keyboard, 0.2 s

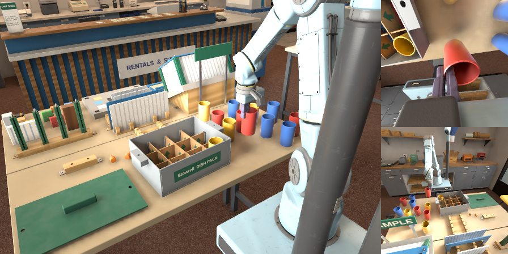R 181 472 907, 1 100 0, 81 -1 58, 4. Base. Camera 661, -1 50 87, 100 3 0

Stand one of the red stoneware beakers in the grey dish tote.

> a29 r25 w1 x4
